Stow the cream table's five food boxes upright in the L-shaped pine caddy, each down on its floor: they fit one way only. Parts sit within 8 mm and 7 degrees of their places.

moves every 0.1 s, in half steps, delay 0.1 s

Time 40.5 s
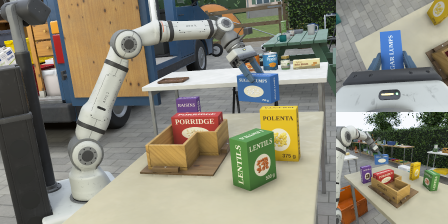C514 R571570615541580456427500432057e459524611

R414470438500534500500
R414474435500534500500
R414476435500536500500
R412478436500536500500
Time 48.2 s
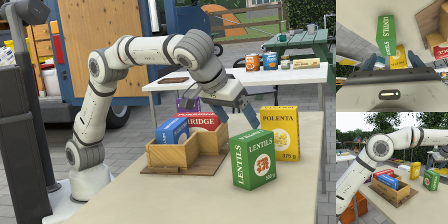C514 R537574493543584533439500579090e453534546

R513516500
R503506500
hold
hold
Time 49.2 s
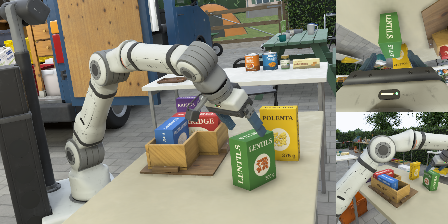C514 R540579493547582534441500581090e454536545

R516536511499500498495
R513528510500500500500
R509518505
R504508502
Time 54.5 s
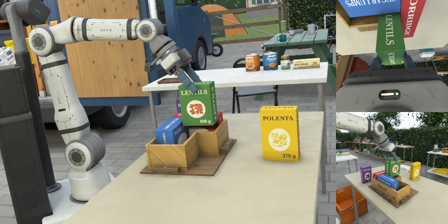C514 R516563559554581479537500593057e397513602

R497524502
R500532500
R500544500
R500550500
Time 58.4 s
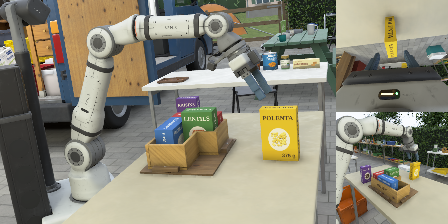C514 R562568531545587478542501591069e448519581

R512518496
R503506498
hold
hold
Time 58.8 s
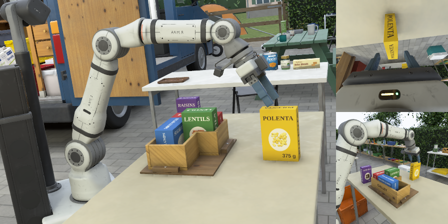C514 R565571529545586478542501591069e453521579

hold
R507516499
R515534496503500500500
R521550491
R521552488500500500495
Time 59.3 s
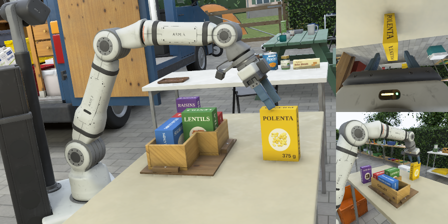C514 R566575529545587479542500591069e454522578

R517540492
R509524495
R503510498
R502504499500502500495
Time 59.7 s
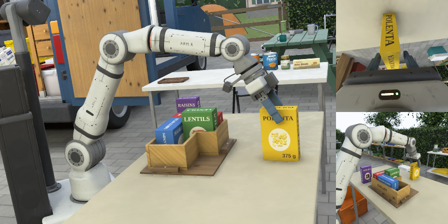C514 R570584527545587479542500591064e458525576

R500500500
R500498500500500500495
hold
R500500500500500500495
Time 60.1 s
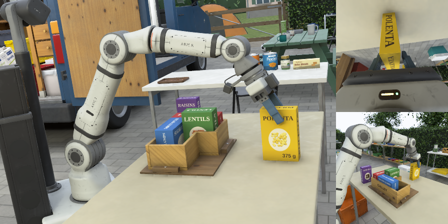C514 R570584527545587479542500591054e458525576

hold
R500500500500500500495
hold
R500500500500500500495
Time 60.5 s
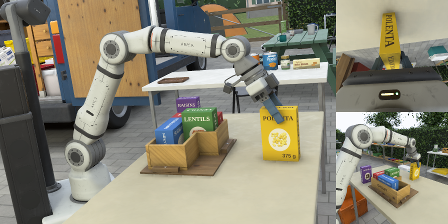C514 R570584527545587479542500591044e458525576

hold
R498498501500500500495
hold
hold
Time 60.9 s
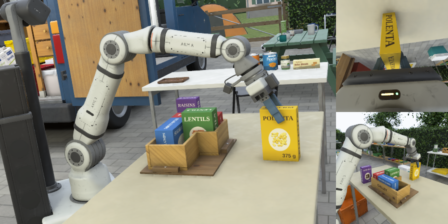C514 R570584527545587479542500591038e458525576

R500498500
R500498500500500500495
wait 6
R500478500
R497456500
R484432502
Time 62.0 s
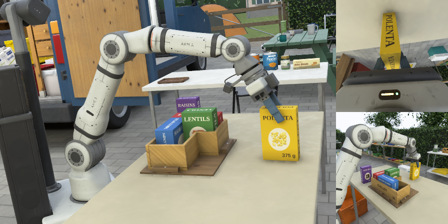C514 R570583527545587479542500591037e458525576

R468418505
R444418506502498499504
R427430506
R414444506500498500500
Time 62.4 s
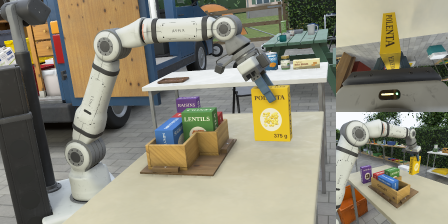C514 R563567528545587479542500591037e452521578

R409452510500496500500
R405458508
R403462509500498500500
R403468509498498501500
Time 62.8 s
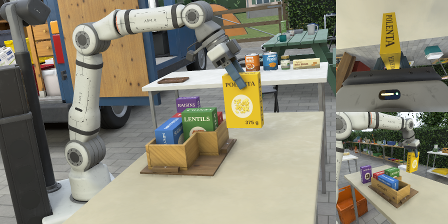C514 R544557529546587481540499592037e435515584

R401472509500498500500
R399476507500498500500
R398478509500498500500
R399482507
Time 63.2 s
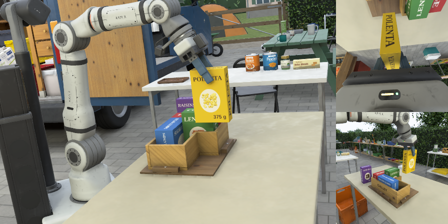C514 R522551531547586481538499592037e418512593

R399488507498498501500
R402496508
R409502510501498502500
R435514508
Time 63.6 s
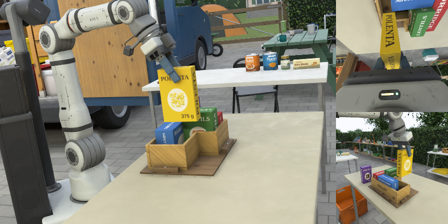C514 R500549533547586481537500593037e404513604

R464522503
R486516501
R496504501
hold
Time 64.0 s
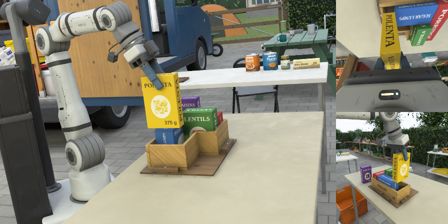C514 R491552534546587482536500593037e399514610

hold
hold
R499506498497500500500
R500518497
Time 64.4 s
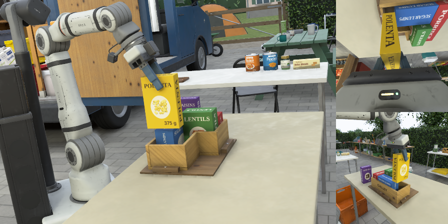C514 R491553534546587482536500593037e399514610

R499522498
R498524501500500497500
R492528506497500490500
R487530510493500485500
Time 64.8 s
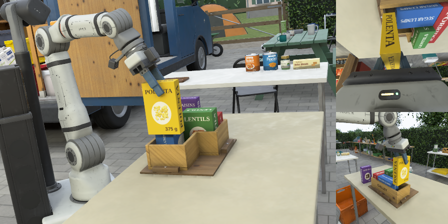C514 R491559534548586481536500593037e397514613

R489522509494500489500
R495516504
R497510502
R494506502
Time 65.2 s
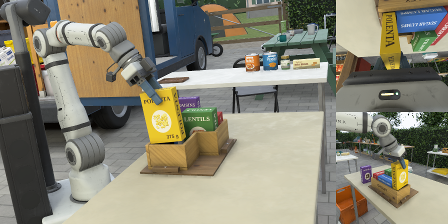C514 R489564535553582478536501593037e395516616

R498508501501500502500
R503516498502500506500
R511528494504500512500
R514536492505500514500
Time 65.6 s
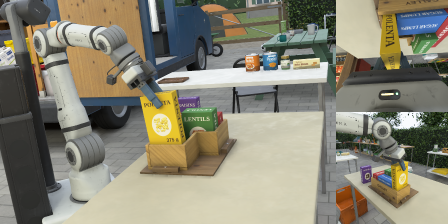C514 R489566535552583479536501593037e395515615

R509544493505500509500
R501546494
R496540498
R497530500
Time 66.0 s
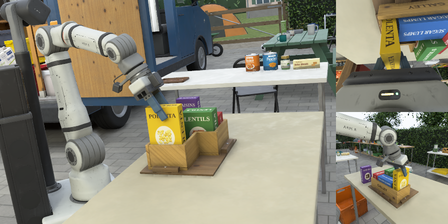C514 R491576533546587481536501593037e399514610

R499518498
R499510498
hold
hold
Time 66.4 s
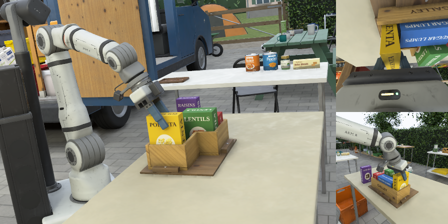C514 R491581533547587482536500593037e400514610

R500504500500500500515
hold
hold
hold
hold
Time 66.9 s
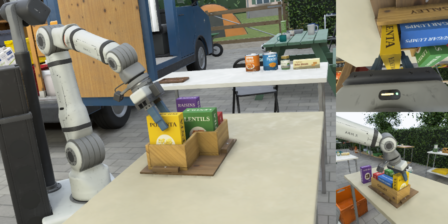C514 R491581533546587482536500593051e400514610

hold
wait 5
R500502500
hold
R500500500
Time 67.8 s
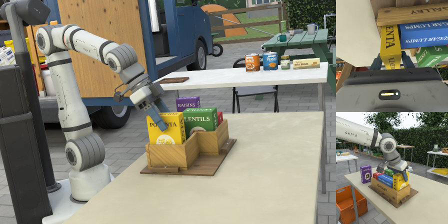C514 R491581533547587482536500593052e400514610

hold
R498496501
R492482503
R486466505
R479446509
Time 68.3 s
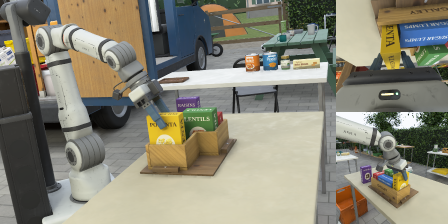C514 R490579534547587482536500593052e399514611

R475434514
R486444528502498506500
R508464542506498511518
R536478553505500506500
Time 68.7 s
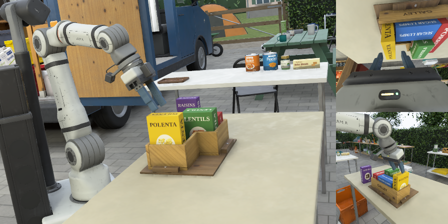C514 R486567539544588483536500593052e395515615

R553486562500502500500
R556492575497502500500
R548494584
R540496591500500500500
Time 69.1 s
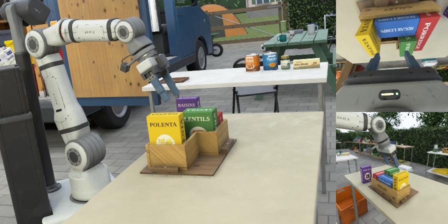C514 R498564556542589482537501593070e390515607

R537500593500500500500
R531504595499502498500
R525504597498500497500
R519504599499500496500
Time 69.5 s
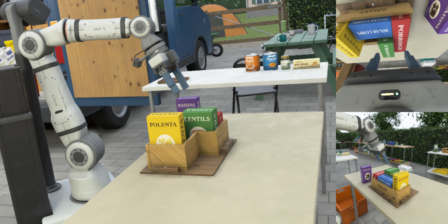C514 R505564577543588480538503593070e387515599

R515508600499500493500
R509510599499498493500
R501510598499498493500
R491516596501500494500
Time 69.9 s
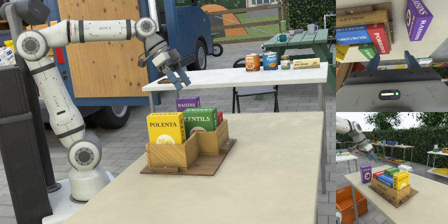C514 R507565596547586479538502593070e387515592

R483520589501500494500
R482526575
R488530560
R501534534500500500500
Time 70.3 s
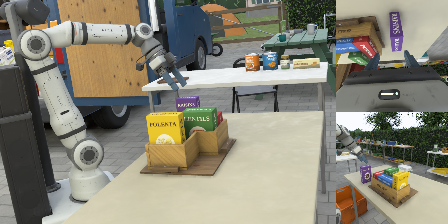C514 R504571615550584479538501592070e392515585

R510534513
R508520501
hold
hold
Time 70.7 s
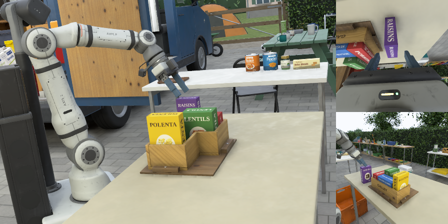C514 R505575617550584478538501592070e394514586

hold
hold
R509514495
R518530491502502499500
R523542490
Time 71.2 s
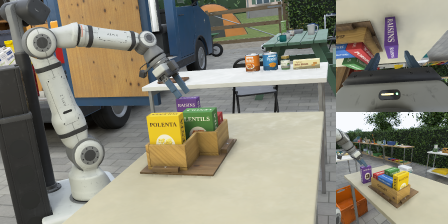C514 R506577616550584479538501592070e395514586

R521546491499500498495
R517536492
R510522497500500500500
R504510499
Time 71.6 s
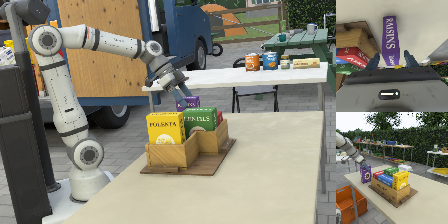C514 R511586614551583478539500592065e399513590

R502502499500500500495
hold
R500498500502500499495
hold
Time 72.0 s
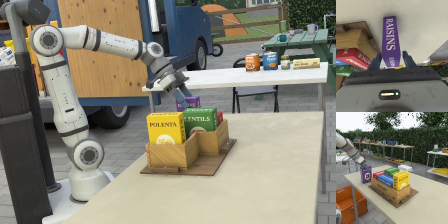C514 R511587614551583478539500592056e399513590

R500500500500500500495
hold
R500500500500500500495
hold
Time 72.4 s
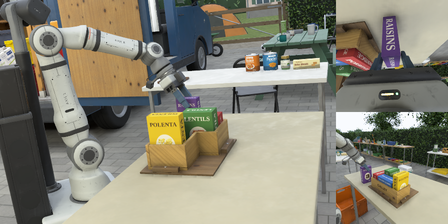C514 R511587614551583479539500592046e399513590

R500500500500500500495
hold
R500500500500500500495
hold
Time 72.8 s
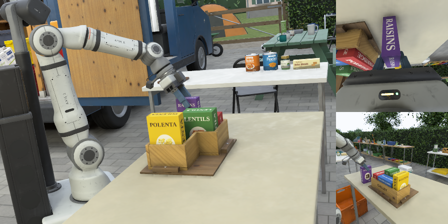C514 R511587614551583479539500592038e399513590

R500500500500500500495
hold
R500500500500500500495
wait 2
R500478500
R500454497500502500500
R500426487499508498500
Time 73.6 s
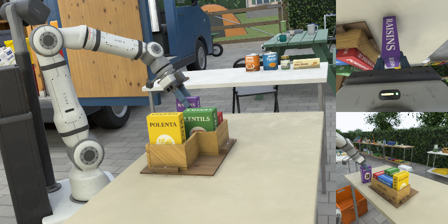C514 R511584614551583479539500592037e398513589

R500408474499516498500
R505408458500526497500
R511420446500534497500
R513434439500538500500
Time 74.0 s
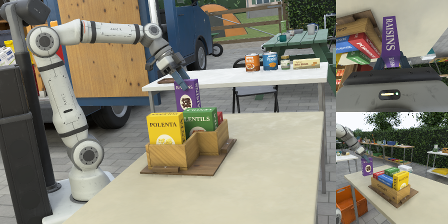C514 R511567609549583473549500587037e397513589

R511444439500538500500
R505454438500538500500
R501458436500538500500
R498462436499538498500
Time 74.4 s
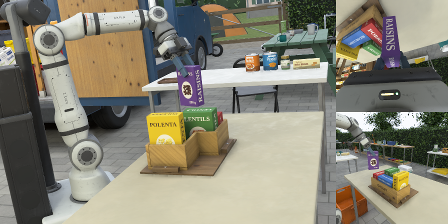C514 R513555595539583461572499570037e401512592

R496466437499538498500
R495470438500538500500
R494470437498538501500
R491472436498538501500
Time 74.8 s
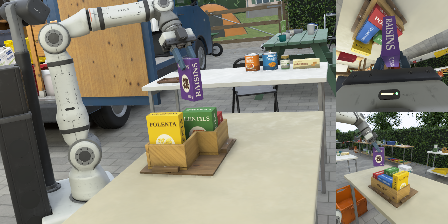C514 R513548581526584452589499546037e406512595

R488476439500536500500
R486478440499536498500
R483478442499538498500
R483482442500538500500
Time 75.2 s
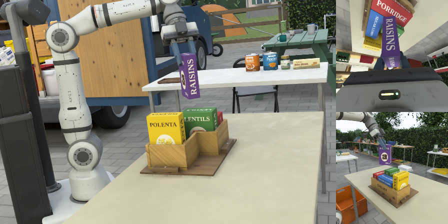C514 R510542567511583446598499520037e412512596

R481484444500538500500
R478486446500536500500
R475488448500536500500
R474494450498536501500
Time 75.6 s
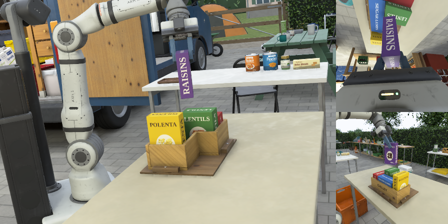C514 R506539555496584446600499491037e418512595

R477500454498536501500
R484510467500528500500
R493518478500516500500
R495512491
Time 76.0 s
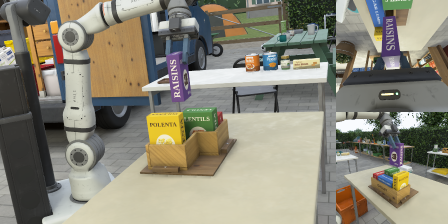C514 R501540545482584449594499466037e423512594

R499504498500502500500
hold
R500498500
R500498500
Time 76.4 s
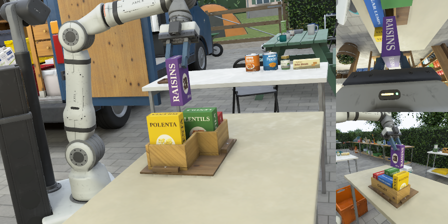C514 R501542544480584449593499463037e424512593

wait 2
R501508502498500501500
R501516502
R501522502
R500524500
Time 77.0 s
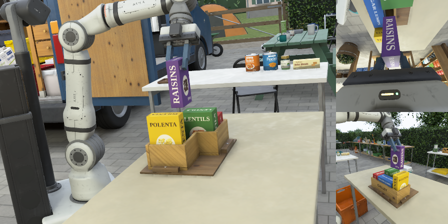C514 R501544544480583448593500463037e423512594

R499528498
R499532496
R498532497
R500532500
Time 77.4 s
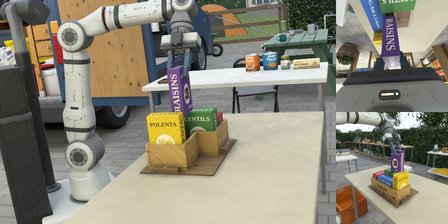C514 R501550544480583448593500463037e423512594

R500532503
R501532502
R498530501
R496530501
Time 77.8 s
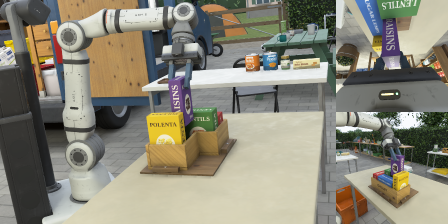C514 R501558544480583448593500463037e422512594

R494530502
R497530502
R498526501
R498524501
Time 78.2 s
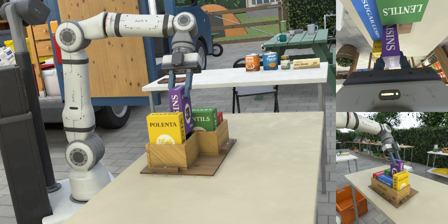C514 R500565544480583448593500463037e421512594

R500534500
R502546499
R502552499
R500548500
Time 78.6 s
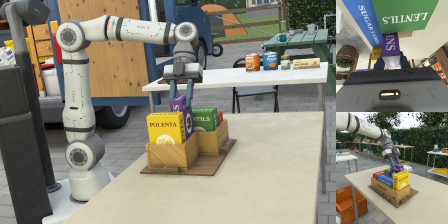C514 R500573544480583448593500463037e422512594

R500538500
R500528500
R500520500
R500512500
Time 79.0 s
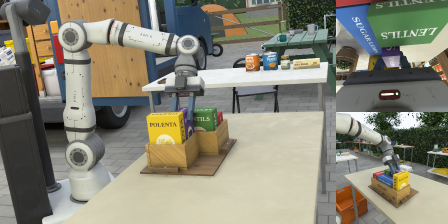C514 R500582544480583448593500463037e424512593

R498504501
hold
hold
R500504500498500501515
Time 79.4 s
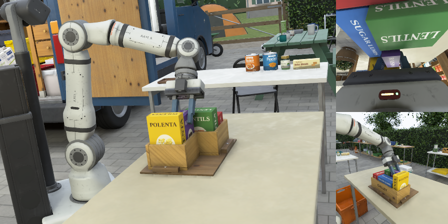C514 R500583544480583448593499463037e424512593

hold
R500504500501500502500
hold
hold
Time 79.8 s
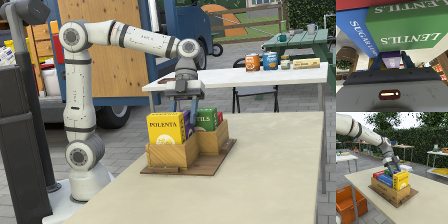C514 R500584544480583448593500463052e424512593

hold
R503482510
R508460519500500500540
R511432530500500500540
R515414536500500500540
